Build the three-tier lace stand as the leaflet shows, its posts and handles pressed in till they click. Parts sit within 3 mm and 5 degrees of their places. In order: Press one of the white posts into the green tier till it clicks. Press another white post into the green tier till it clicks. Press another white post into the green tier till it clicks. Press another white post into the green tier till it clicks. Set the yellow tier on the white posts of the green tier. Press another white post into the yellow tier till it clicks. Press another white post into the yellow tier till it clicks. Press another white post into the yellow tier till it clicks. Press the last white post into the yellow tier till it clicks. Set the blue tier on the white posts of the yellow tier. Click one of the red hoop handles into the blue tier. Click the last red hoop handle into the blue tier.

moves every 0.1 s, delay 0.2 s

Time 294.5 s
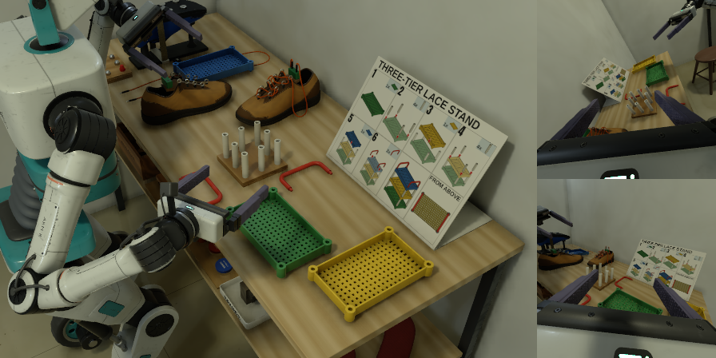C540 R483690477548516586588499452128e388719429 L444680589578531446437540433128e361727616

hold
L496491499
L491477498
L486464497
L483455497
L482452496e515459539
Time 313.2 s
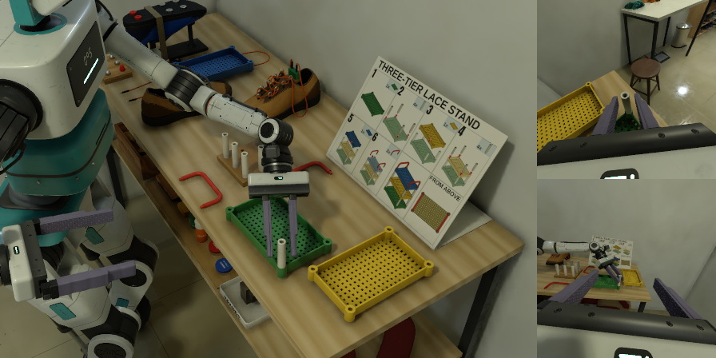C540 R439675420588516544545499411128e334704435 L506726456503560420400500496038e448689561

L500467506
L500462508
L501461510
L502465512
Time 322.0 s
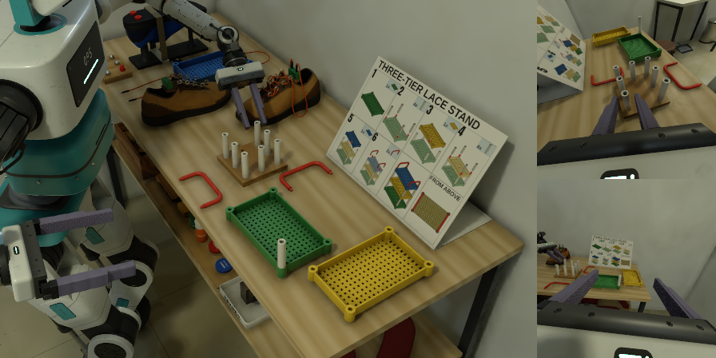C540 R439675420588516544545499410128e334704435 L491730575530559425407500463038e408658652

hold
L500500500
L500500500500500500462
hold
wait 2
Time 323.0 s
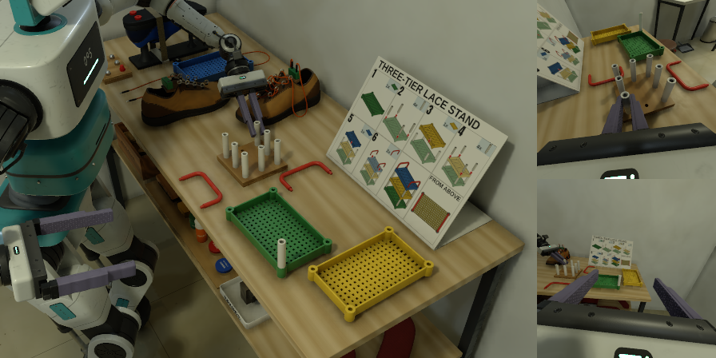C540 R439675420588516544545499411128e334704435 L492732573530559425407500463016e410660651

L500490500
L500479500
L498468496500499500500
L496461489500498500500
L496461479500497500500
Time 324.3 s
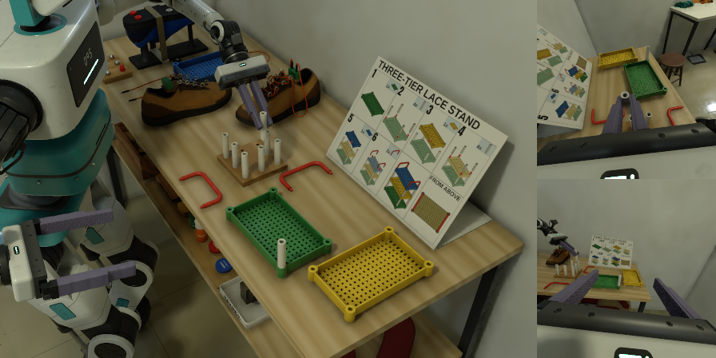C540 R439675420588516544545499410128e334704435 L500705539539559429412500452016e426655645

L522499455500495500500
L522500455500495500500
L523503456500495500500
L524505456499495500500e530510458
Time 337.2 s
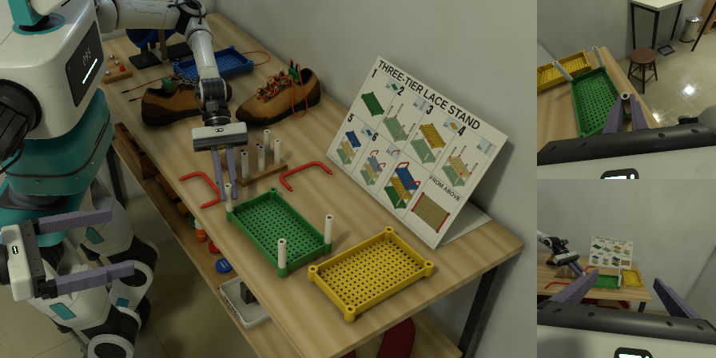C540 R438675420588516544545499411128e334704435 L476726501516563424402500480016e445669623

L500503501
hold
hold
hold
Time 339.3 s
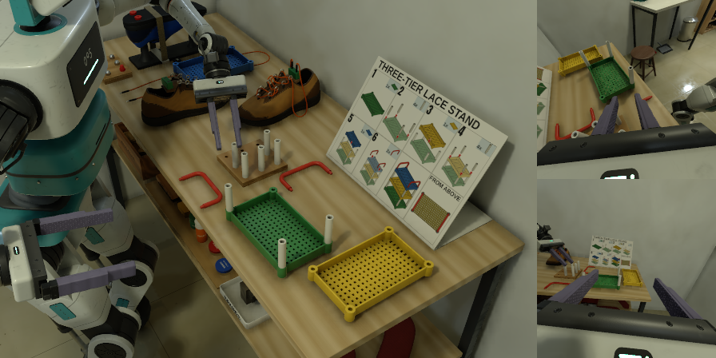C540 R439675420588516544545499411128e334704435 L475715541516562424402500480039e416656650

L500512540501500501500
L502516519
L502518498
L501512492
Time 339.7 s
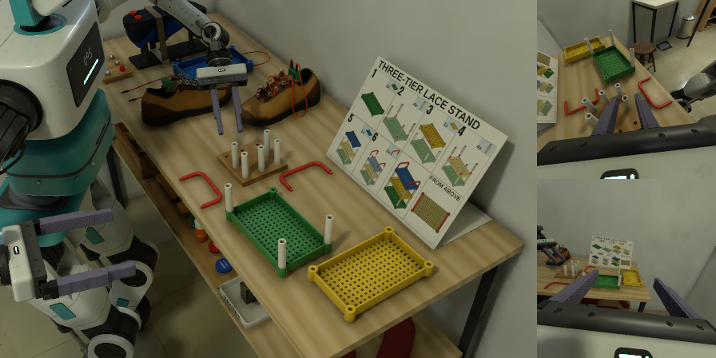C540 R439675420588516544545499411128e334704435 L475719559516563424402500479039e407654653

L501504497
hold
hold
L502510490
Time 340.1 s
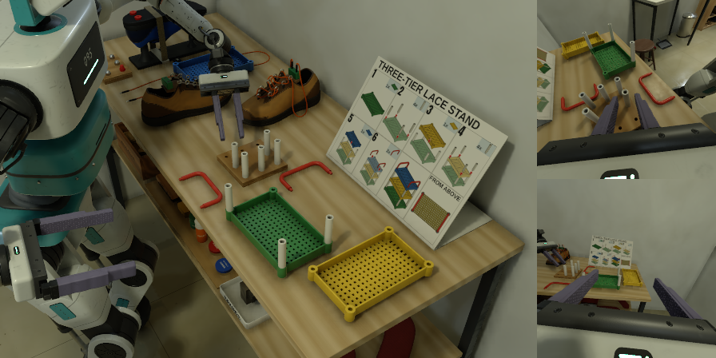C540 R439675420588516544545499411128e334704435 L476723557516563424402500480039e409656652

L505520481e519509492
L505521481
L504516486500500499500
L501509492
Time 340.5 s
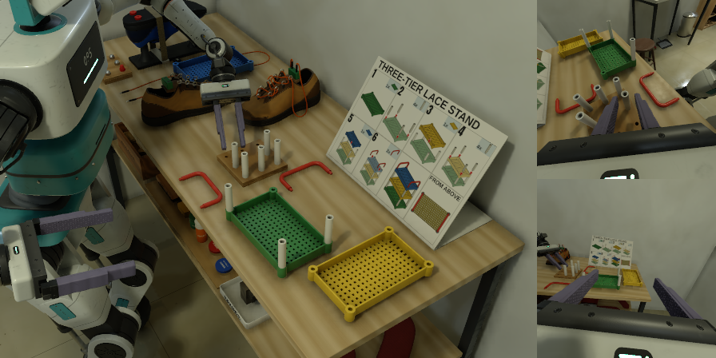C540 R439675420588516544545499410128e334704435 L477730551515563424402500480039e415659649

hold
hold
L500500500500500500462
hold
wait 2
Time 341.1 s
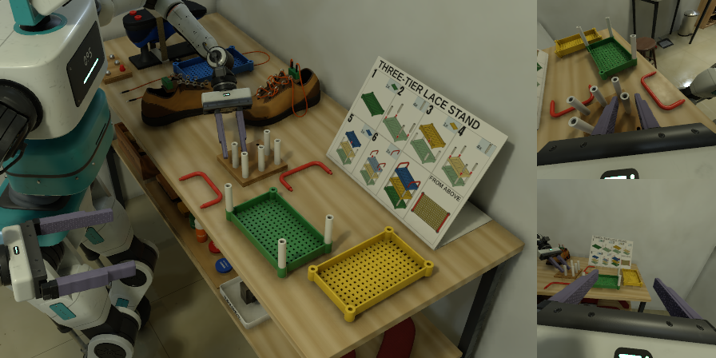C540 R439675420588516544545499411128e334704435 L478732549516563424402500480039e417660648

hold
hold
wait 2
L500491500
L499480499
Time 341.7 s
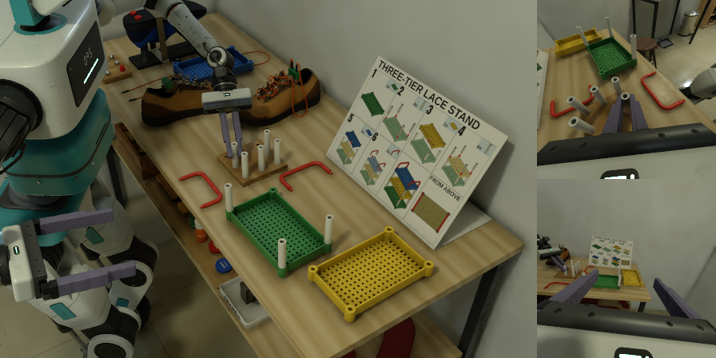C540 R439675420588516544545499411128e334704435 L478732549516563424402500480016e417660648

L498472492
L497470482
L497475469
L500483461
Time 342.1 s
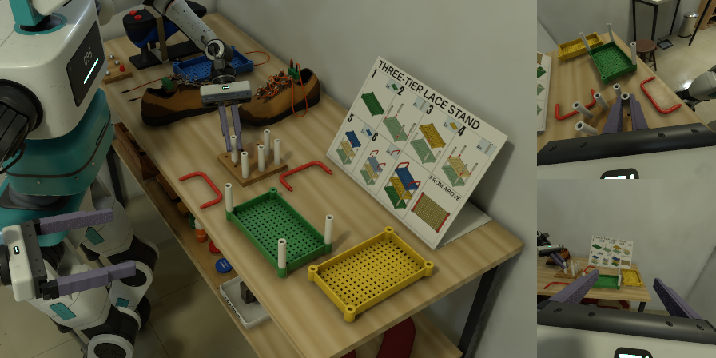C540 R439675420588516544545499411128e334704435 L477724548516563424402500480016e416658649

L512490461
L526495465e537503477
L536499471e537504473
L540501477e532505473
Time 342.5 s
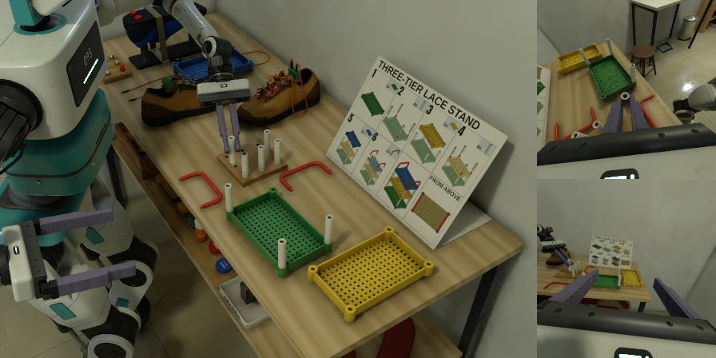C540 R439675420588516544545499410128e334704435 L480716531515563424402500480016e430658641

L541503481
L539506485
L526512491
L511517497
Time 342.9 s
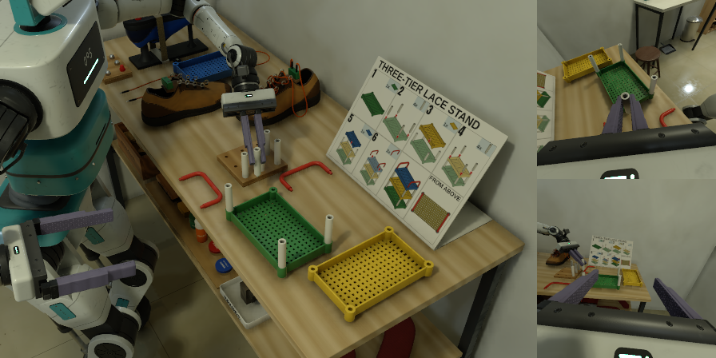C540 R439675420588516544545499410128e334704435 L495717521515563424402500481016e441660632

L503512500
hold
L500500500
hold
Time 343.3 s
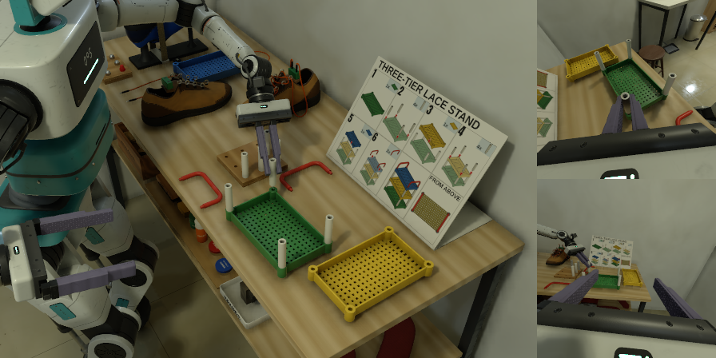C540 R439675420588516544545499411128e334704435 L502722519516563424402500480016e444664627

L500500500
L500504501
L500508501
L500509501
L501509500
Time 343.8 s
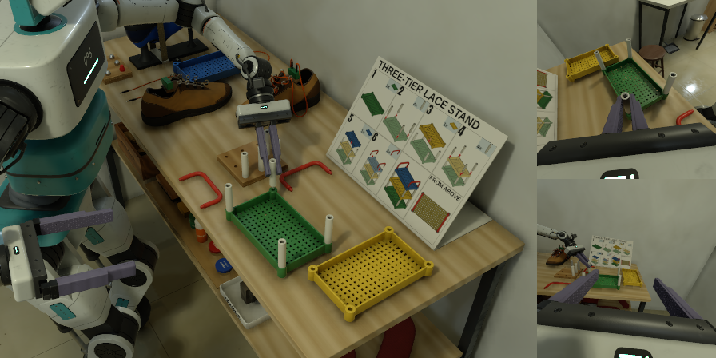C540 R439675420588516544545499411128e334704435 L502723519516563424402500480016e444665626

L500511501501500501500
L500512501502500501500
L499517501503500502500
L499522502503500502500
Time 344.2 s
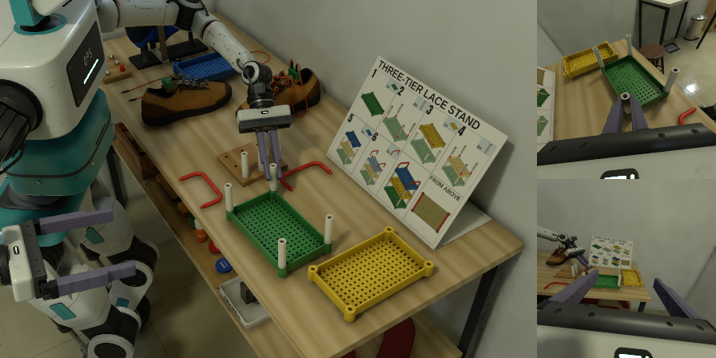C540 R439675420588516544545499411128e334704435 L503726519515563424402500480016e444666625

R502501500 L499522502
L499522502504500502500
hold
hold
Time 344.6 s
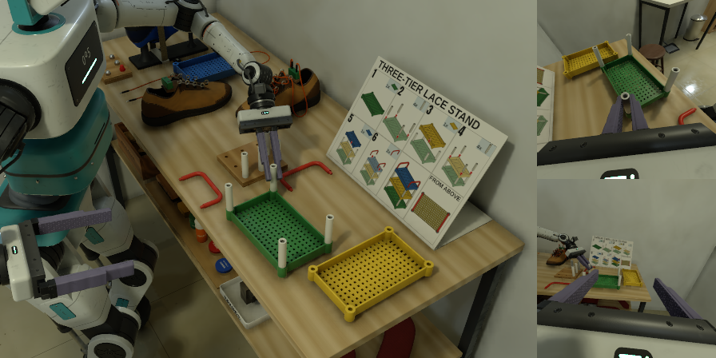C540 R438675420588516544545499411128e334704435 L503726519515563424402499480016e444667625

L499512501502500500500
L499503501501500499523
L499502501
L499501501500500500500
hold
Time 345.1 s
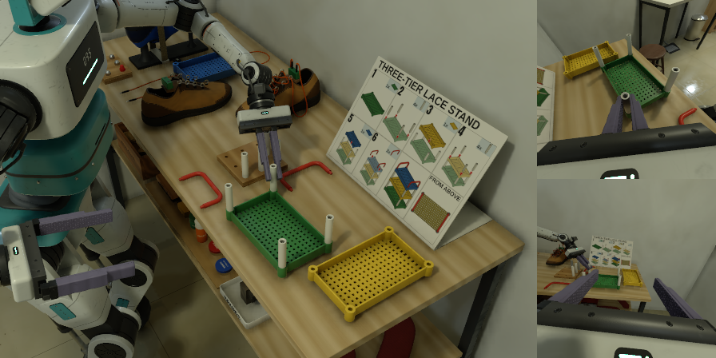C540 R439675420588516544545499410128e334704435 L503726519516563424402500480016e444667626

hold
hold
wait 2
R515504493500504503460 L500484502
R531508485500507507460 L499468506
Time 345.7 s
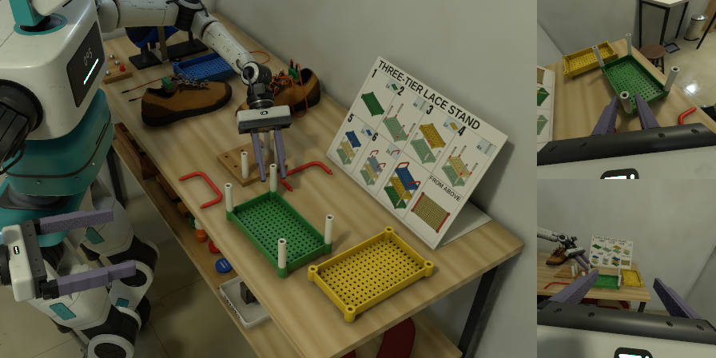C540 R439675420588516544545499411128e334704435 L502727519516563424402500480039e444667626

R541509478500509508460 L498462514500497500500
R546509475500510508500 L497465523500494500500
R550509481500511508460 L495476537499490499500e473480530
R553510491499511509460 L493488547499487499500
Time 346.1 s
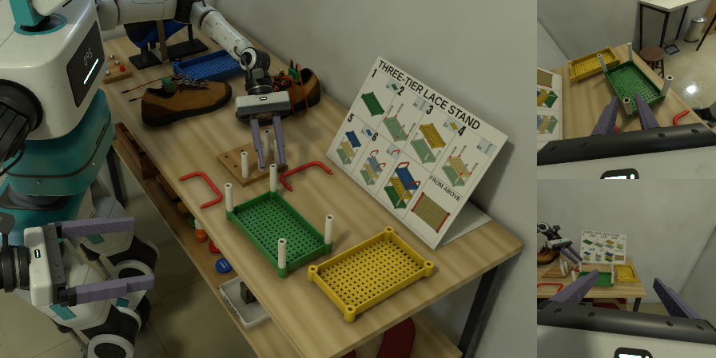C540 R453678413590525535535503407107e339700421 L502714524518563424403500477039e440659633

R554509501499511509460 L492494552498485500500
R553509508500511508473 L493494553498485500500
R551509516500510508500 L493495553499485499500
R547509522500510508500 L493494551499485499500
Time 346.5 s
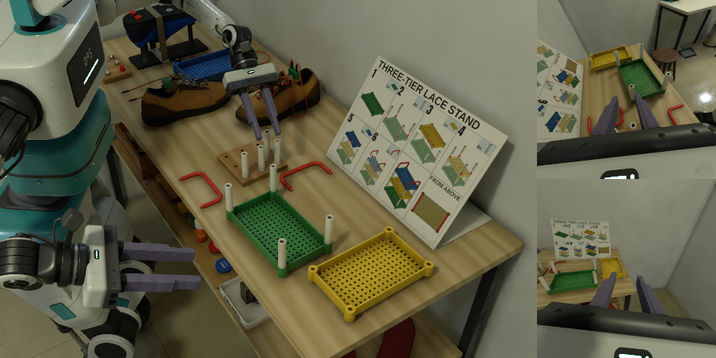C540 R476683410590537521520506402030e351692402 L499708545534561429410500457039e421653647

R536507523500510507500 L494496543499488500500
R525506522500508506500e539469476 L495497534499491500500
R520506521500507506500 L496497529499491500500
R517507520500507506500 L496498529499491500500
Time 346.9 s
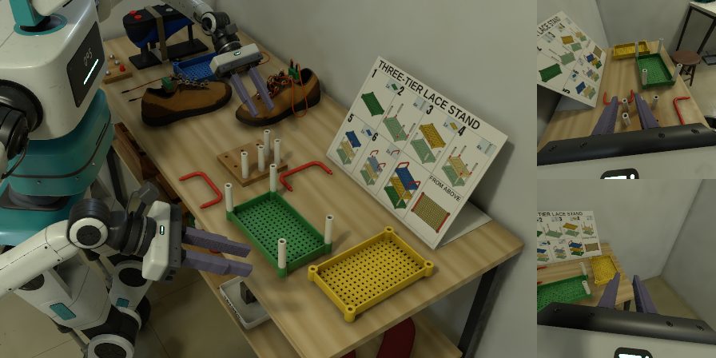C540 R494686419588547509506508400030e371680389 L496705565549559436420501440039e404649654

R512507518500507506500e539484494 L496498527499492499500
R507507517500507506500e536501502 L496498526500493499500
R505507518500507506500e538517512 L496498526500493500500
R510508519500508507500 L496498526499493500500
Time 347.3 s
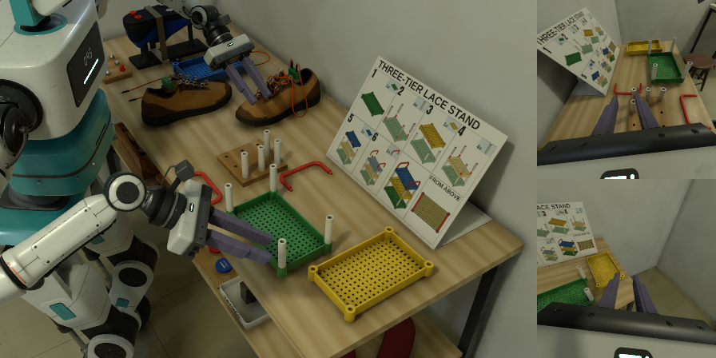C540 R500689427583555499494507400030e388673386 L494704578558558442429501430039e393647656

R520512519500511509500 L496499527499493500500
R529516518500514510500 L497500524500493500500
R535517515500515510500e562511542 L499500513500496500500
R537518512500516509500e555494535
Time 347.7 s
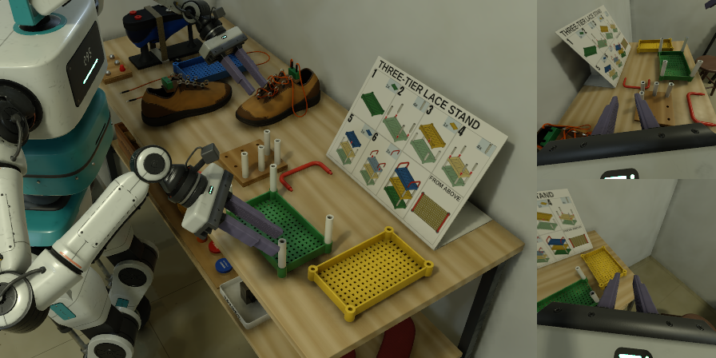C540 R507694435575565487478506403030e412685400 L493703589564558448437500422039e384644656

R535520509500517507500e546486530
R531522506500518506500e538484528
R525524504501519504500e531485526
R519527503501519502500e524488524
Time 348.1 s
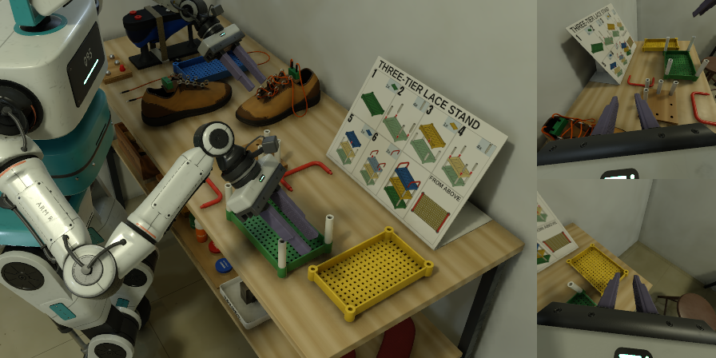C540 R522702440560574470454501411030e434681414 L493703591565557450439500421039e383644656

R513529501500519500500e519491523
R509531499500519499500e516492521
R508535498500518499500e515494523
R508535497500516499500e513495524
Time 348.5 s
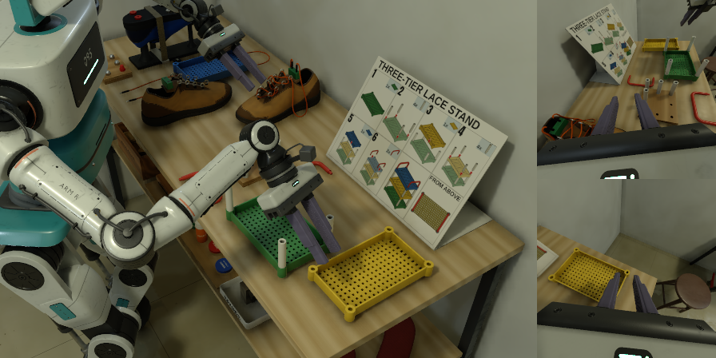C540 R530714441547575453430499429030e444676425 L493703591565557450439500421039e383644656

R507531496500511499500e510494518
R505524496500506499500e506495510
R502513498e502498503
hold
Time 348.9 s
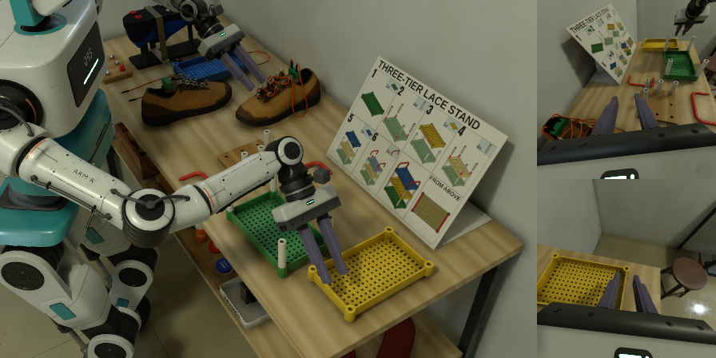C540 R533727440537574444417499444030e448674433 L493703591565557450439500421039e383644656

hold
hold
R502512496e502498501
R505523493e503496503
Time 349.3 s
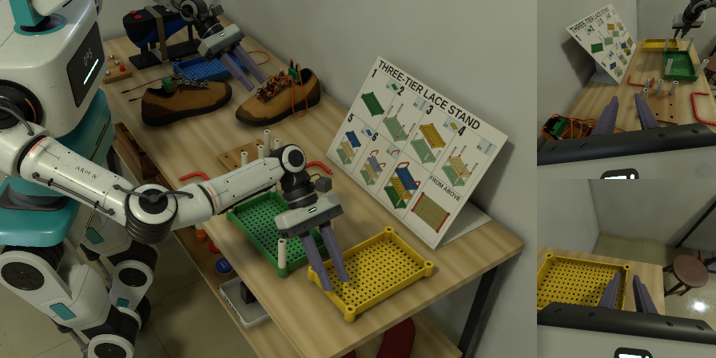C540 R533730440537574444416500446030e448673433 L492703591565557450439500421039e384644656

R505524493e503496504
R503519495e503498504
R502510497e501498501
hold
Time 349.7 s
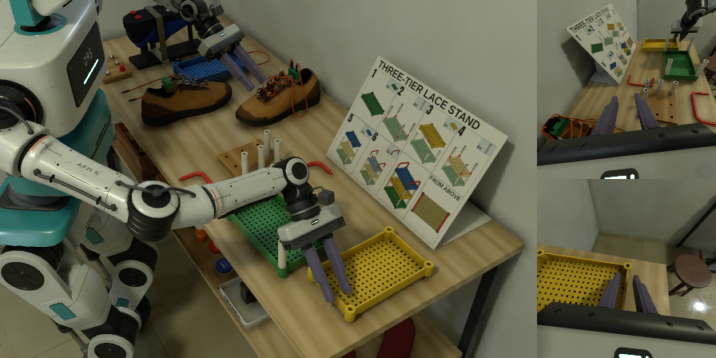C540 R535739437536574444416500446030e449672435 L493703591565557450439500421039e384644656

hold
R499500500500500500470
hold
hold
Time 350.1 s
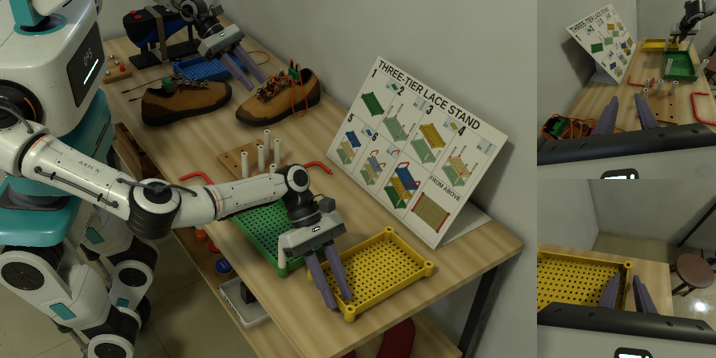C540 R535740436537574444416500445030e449672435 L492703591565557450439500421039e384644656

hold
hold
hold
hold
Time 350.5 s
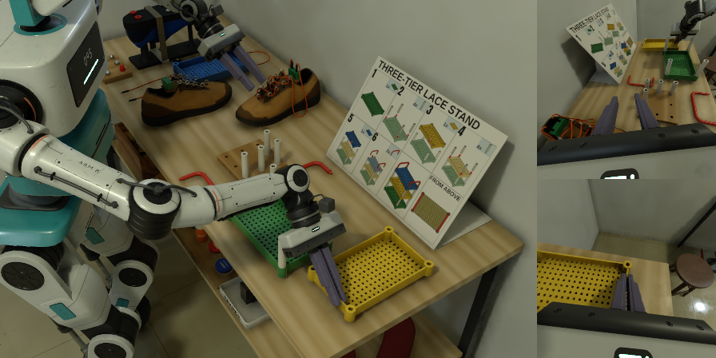C540 R535740436537574444416500446003e449672435 L493703591565557450439500421039e384644656

hold
R500490500
R501479500
R505467501501497500500
R508459501500492500500
R512456502500487500500
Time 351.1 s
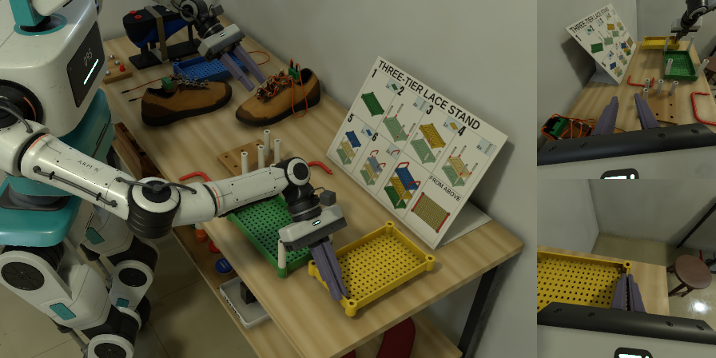C540 R536732437537574445417500444003e450668432 L493703591565557450439500421039e384644656

R515458501500484500500
R517460502500483500500
R517460503500482499500
R517460503501482499500
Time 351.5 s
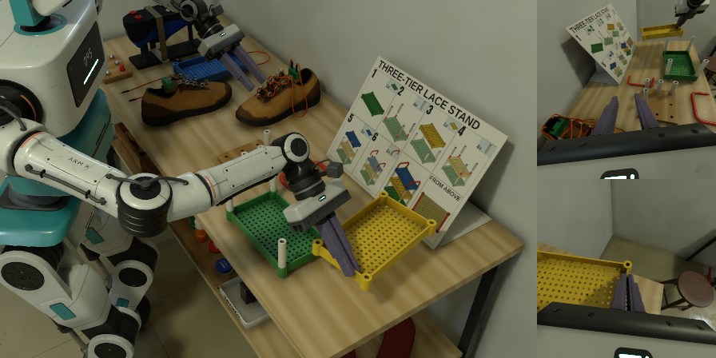C540 R542713437549575454432499426003e449659424 L493703591565557450439500421039e384644656

R516461504501483500500
R514464506500483500500
R512467508500482499500
R510470512501482499500
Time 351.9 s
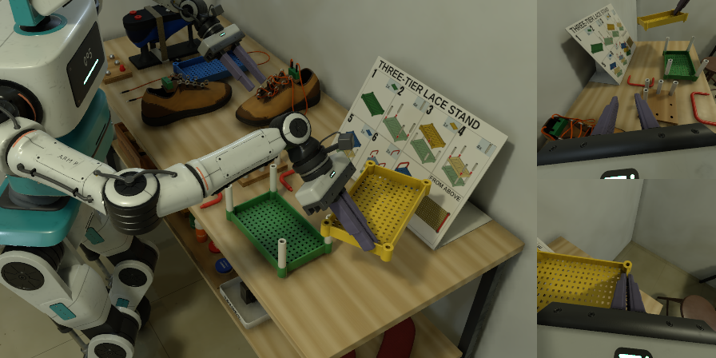C540 R549697439559575469455499411003e447652419 L493703591565557450439500421039e384644656

R508474515501483500500
R506480519500483500500
R502486524500482499500
R497494530501482499500
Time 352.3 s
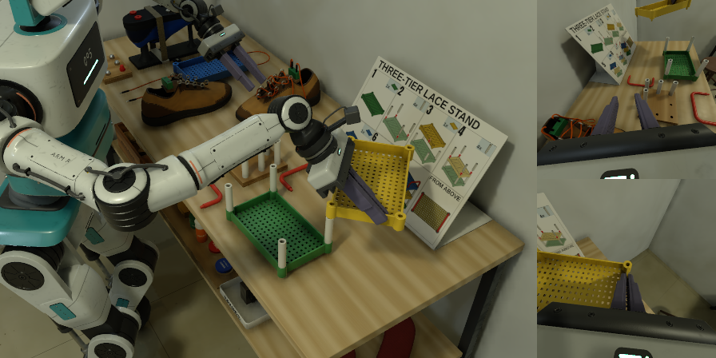C540 R553685446565575487480500402003e445647416 L493703591565557450439500421039e384644656

R492502535501482500500
R488509537500482500500
R484513534500482500500
R480517528501483500500
